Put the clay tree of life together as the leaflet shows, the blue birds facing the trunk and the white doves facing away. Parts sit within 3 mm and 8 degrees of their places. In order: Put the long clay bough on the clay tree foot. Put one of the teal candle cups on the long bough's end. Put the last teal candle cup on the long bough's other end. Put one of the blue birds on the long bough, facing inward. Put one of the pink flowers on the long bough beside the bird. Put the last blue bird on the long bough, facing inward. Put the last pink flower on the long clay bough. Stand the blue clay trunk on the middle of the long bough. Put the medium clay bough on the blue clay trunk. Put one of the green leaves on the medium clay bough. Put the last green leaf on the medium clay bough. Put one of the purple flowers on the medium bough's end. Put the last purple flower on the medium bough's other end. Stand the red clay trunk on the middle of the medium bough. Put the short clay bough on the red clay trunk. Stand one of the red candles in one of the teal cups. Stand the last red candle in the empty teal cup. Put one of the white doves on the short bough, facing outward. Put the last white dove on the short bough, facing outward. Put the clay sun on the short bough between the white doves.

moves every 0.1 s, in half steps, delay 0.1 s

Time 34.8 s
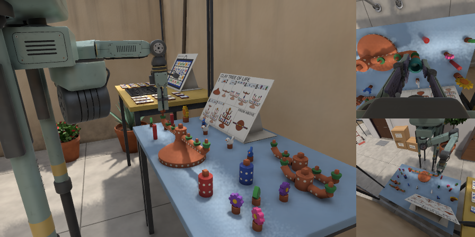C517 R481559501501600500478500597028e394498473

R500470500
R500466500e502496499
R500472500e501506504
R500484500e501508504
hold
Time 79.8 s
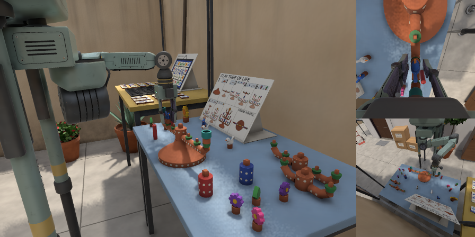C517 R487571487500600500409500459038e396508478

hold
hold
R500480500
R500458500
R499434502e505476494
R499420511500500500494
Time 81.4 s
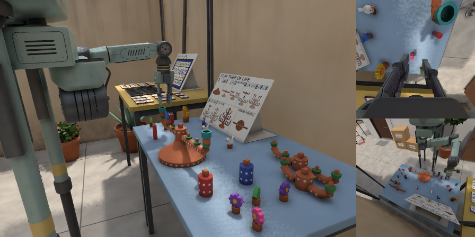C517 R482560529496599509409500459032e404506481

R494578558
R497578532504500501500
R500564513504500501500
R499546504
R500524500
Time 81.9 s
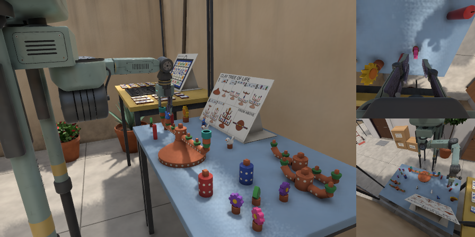C517 R481578540494599513409500459032e407514484

hold
hold
hold
R500518500500502500500e496518501
R498536501500504500500
R498546501
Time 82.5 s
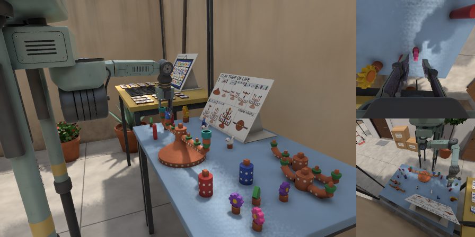C517 R480581540494599514409500459032e407517485

R500544500
R502536499
R500526500
R500514500
hold
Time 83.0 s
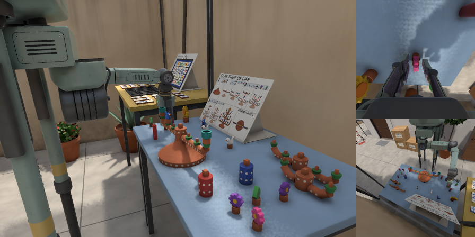C517 R480592540494599514408500460032e407522485

hold
R500500500500500500475
hold
hold
hold
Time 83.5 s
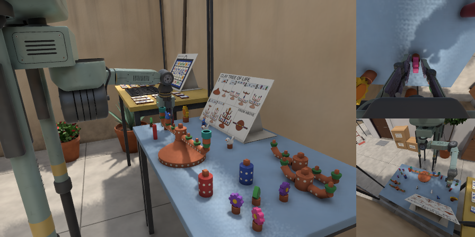C517 R480592540494599514408500460023e407523485

hold
hold
hold
hold
hold
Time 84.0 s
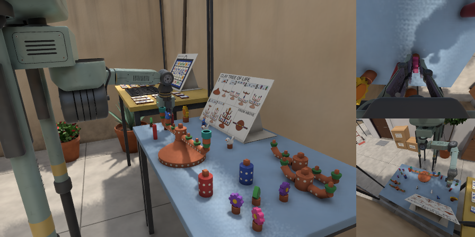C517 R480592540494599514408500460015e407523485

hold
R500478500
R501452498
R507426488
R517412472
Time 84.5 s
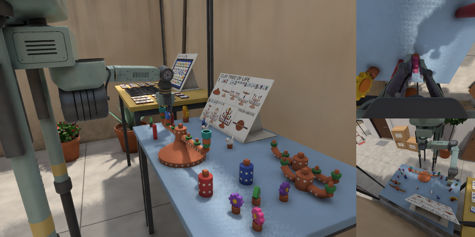C517 R481588540494599514408500460014e407520485

R528412454
R540422438
R549436425500498500500
R553448416
R553458412498498501500
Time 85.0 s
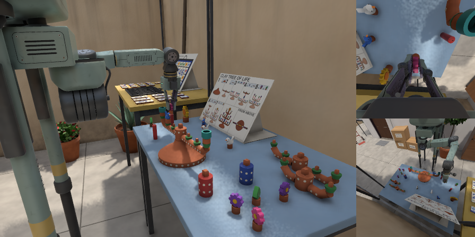C517 R490565525494599515409501460014e409508484

R552464408
R549466404
R544464402
R529462400498498501500e520476496
R512462399
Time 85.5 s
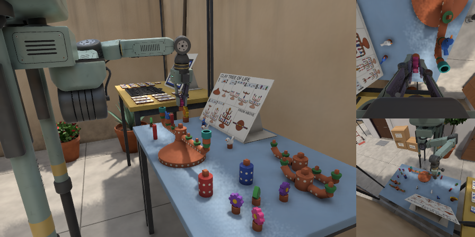C517 R502556502494599515409500459014e416500483

R484464403
R459470408
R448496421498498499500
R453522439
R471538465
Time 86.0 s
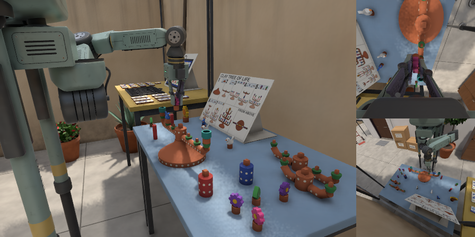C517 R495550476494599514409501458014e411494479

R488538489
R498526501
R500510500
hold
hold
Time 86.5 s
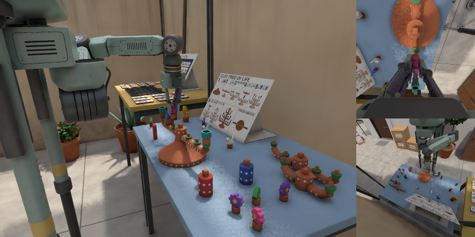C517 R493556473494599513409500458014e407496479

R500512500
R502524499
R502528499
R502522499
R500518500
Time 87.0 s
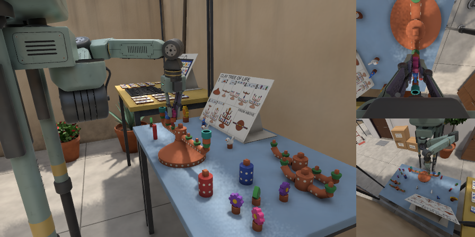C517 R493560473494599513409500458014e408497480

R500516500
R500514500
R500512500e504512505
R500510500
R500508500
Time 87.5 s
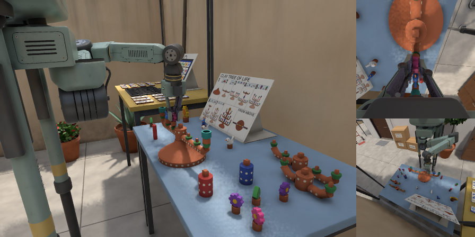C517 R493564473494599513409500458014e408500481

hold
R500502500
hold
hold
R500500500500500500517
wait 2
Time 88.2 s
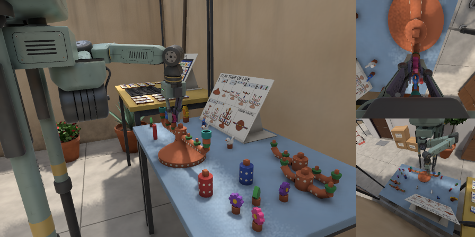C517 R493566473494599513409500458015e408501481

hold
hold
hold
hold
hold
R500478500
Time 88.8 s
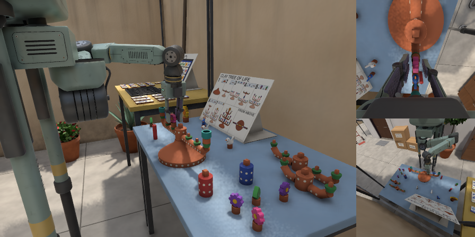C517 R493566473494599513409500458032e408501481

R502456501
R508436512
R517432530498504501506
R533454557496514501500
R546486580496522499500
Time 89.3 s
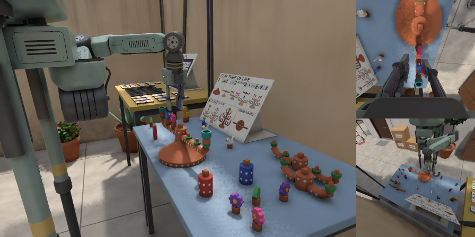C517 R496552477494599513409500460033e409496479

R552510593495526497500
R552522593495528497500
R552528591496530499500
R551532589496530499500
R551534589495530497500
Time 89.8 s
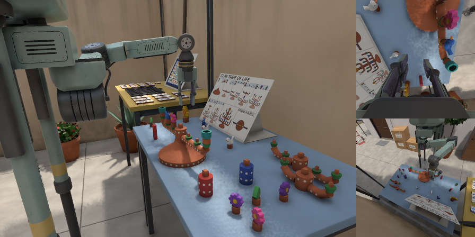C517 R509556501498600508401499484038e420503485

R552534591495530497500
R552534591496530499500
R552536591498528499500
R550540587498528499500
R550546585498528501500
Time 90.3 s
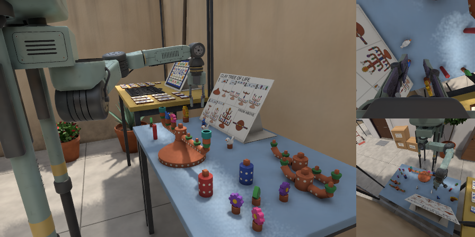C517 R523564525500600502400500510038e438512489

R542556573498522501500
R534564559500514500500
R518556532
R505544511
R499524502
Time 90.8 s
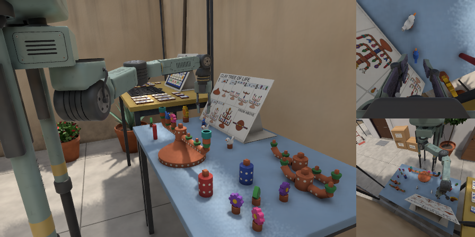C517 R531578539499600499403500523038e457520488

hold
hold
R501526502502502499500
R499552502
R498568501
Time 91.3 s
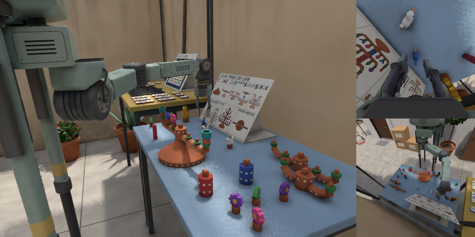C517 R531583539500600501403500524038e456523488

R500568500
R500556500
R500540500
R501516502
R500506500
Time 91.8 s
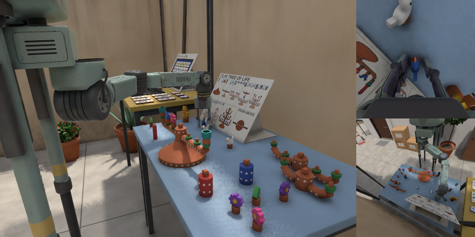C517 R531597539500600501403500524038e456530489

hold
R500500500500500500472
hold
hold
hold
hold
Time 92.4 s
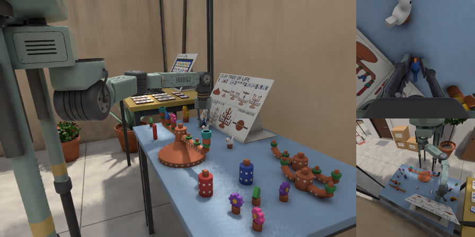C517 R531598539500600501403500524025e456531489

hold
hold
hold
hold
hold
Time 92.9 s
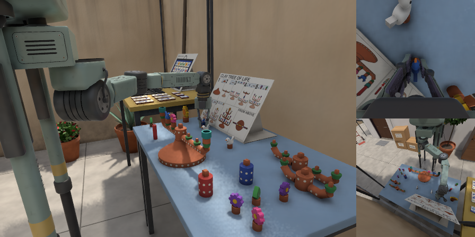C517 R531598539500600501403500524020e456531489

R499478498
R499454496500504500500
R496428487500512500500
R496418472500522500500
R493424460500532500500
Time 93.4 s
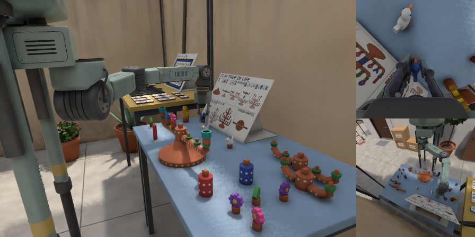C517 R530587537500600501404500530020e454526489

R493442454500538500500
R492460452498538501500e470488503
R492468452498538501500
R491474448498538501500
R491476446498540501500
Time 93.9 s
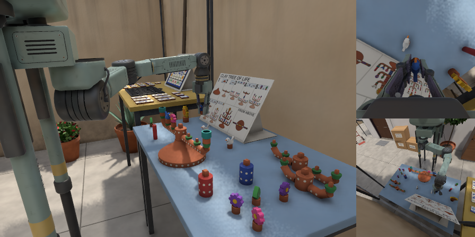C517 R528574525501600502420500560020e445519490

R492480444498540501500
R490484445498538501500
R490486445498538501500
R492486444498538501500
R491486442500538500500
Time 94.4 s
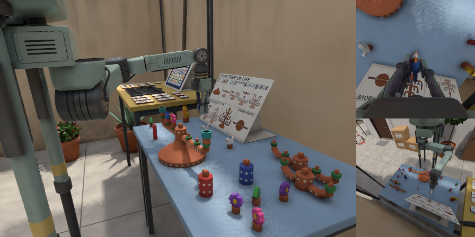C517 R526569510501600501446500584020e438517490

R490488443500538500500
R490488445498538501500
R492486444498540501500
R491486442499540502500
R491486442499538502500
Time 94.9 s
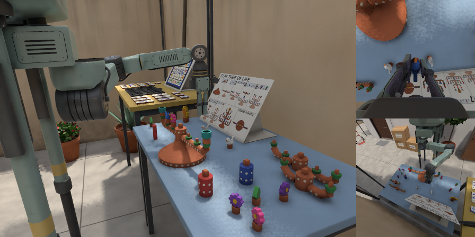C517 R524565495501600501479500598020e433515490

R492488444498538501500
R490488443500538500500
R490488445500538500500
R492486444498538501500
R492486444498538501500
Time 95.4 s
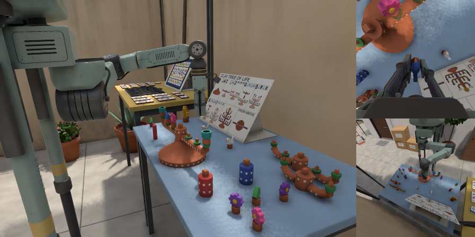C517 R521562480501600501514499599020e431514489

R490486445498538501500
R490488443500540500500
R491488442500540500500
R491486442498538501500
R492486444498538501500e507472494
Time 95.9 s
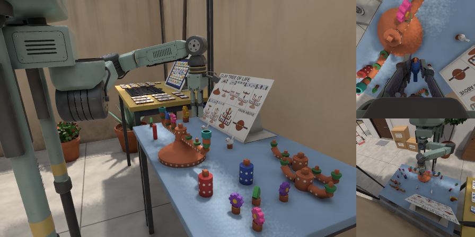C517 R519559465501600501548499588020e432513489

R491488442498540501500e504466493
R490488443500538500500e509480495
R490488443500538500500
R491488442498538501500
R490490436498538501500
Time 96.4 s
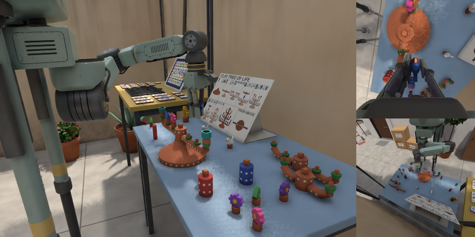C517 R516555450501600500576499565020e434508488

R488494429500538500500
R488508422500530500500
R489524426498520501500
R493534454499512502500
R497536484
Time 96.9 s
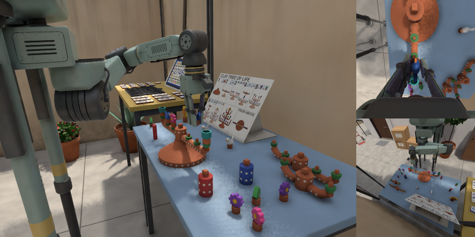C517 R513558431501600500590499543020e442508488

R500524500
hold
R500500500
hold
R500502500
R501512498499496498500
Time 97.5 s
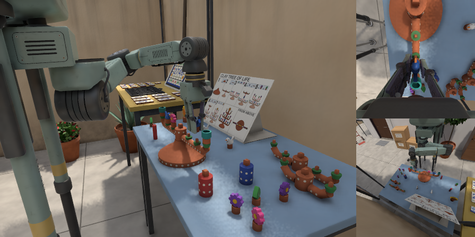C517 R513562430500600499591500542020e444510488

R503524497499494498500
R503526497
R502522499
R500518500
R498516501
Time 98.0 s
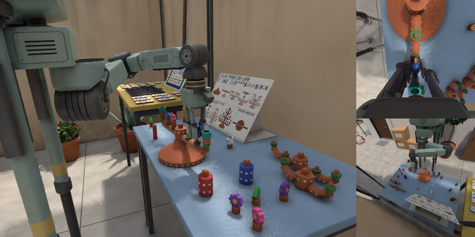C517 R514567430501600499590500544020e444513489

R500514500
R500512500
R500510500
R500508500
R500504500
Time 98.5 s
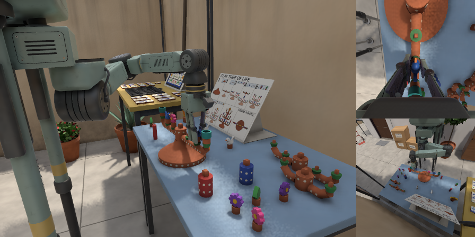C517 R514570430501600499590500544020e444514489

hold
hold
R500500500500500500518
hold
hold
hold
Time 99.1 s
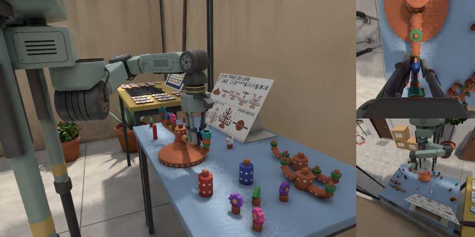C517 R514571430501600499590500544027e444515489

hold
hold
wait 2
R500478500
R499452498
R502424493
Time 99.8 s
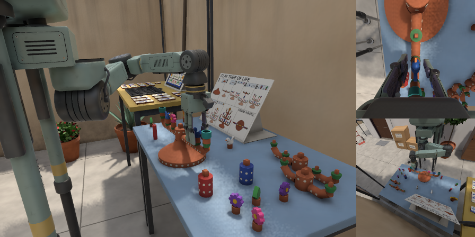C517 R514569430501600499590500544038e444514489

R509414481500500500494
R522432448500504500500
R534462415500506500500
R541488396501508502500
R542504394501510502500
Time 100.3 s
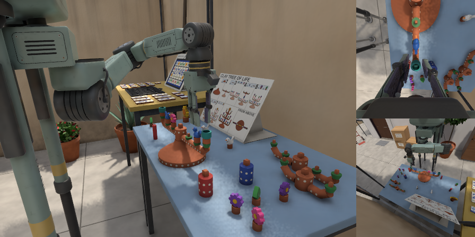C517 R518552420501600499591499542032e455503485

R542514394500510500500
R544518393499510498500
R542518394499510498500
R543518396498510499500e604516434
R542522394498512499500e607540431
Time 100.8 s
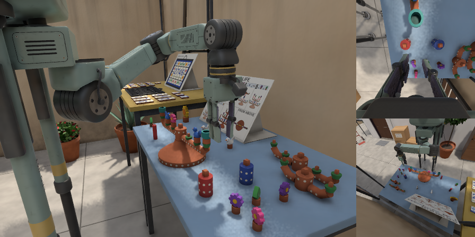C517 R529555392500600500594499534032e484496470

R541532398499512498500e595534426
R540544401499510498500e581524422
R536556410499510498500
R527574434
R518586455498504499500
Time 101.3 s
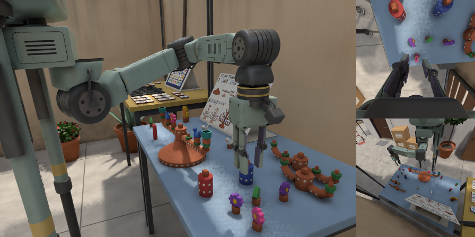C517 R539564366500600500597500525032e507504451

R509574481
R503552495
R500526500499502498500
R500510500
R500502500500500500500
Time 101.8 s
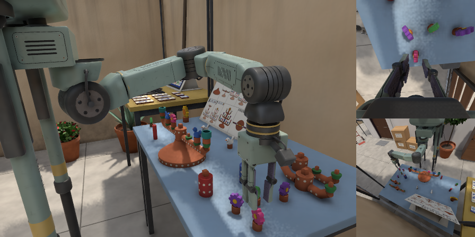C517 R541580360501600500597499523032e513511446

hold
R501504502
R502518499
R502536499500502500500
R500546500
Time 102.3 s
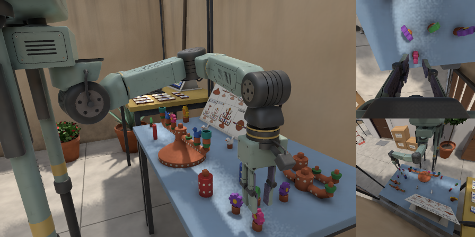C517 R542583360501600500597499523032e513512446

R501546502
R500536500
R500528500
hold
hold
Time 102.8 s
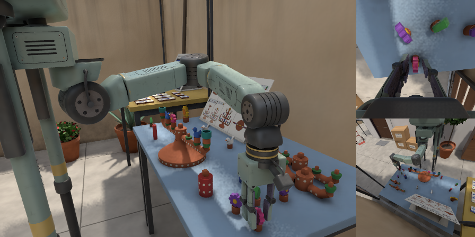C517 R542592360501600500598499522032e514517445

R500500500
R500500500500500500475
hold
hold
hold
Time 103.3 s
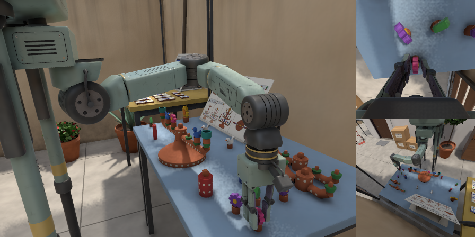C517 R542593360501600500598499522022e514517445

hold
hold
hold
hold
hold
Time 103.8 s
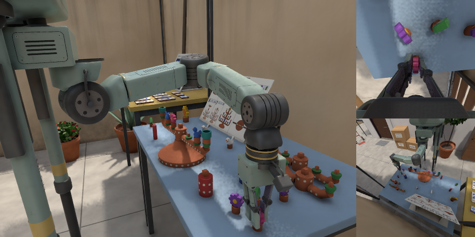C517 R542593360501600500598499522015e514517445

hold
R500480500
R499456502
R498430515500498500500
R496416530
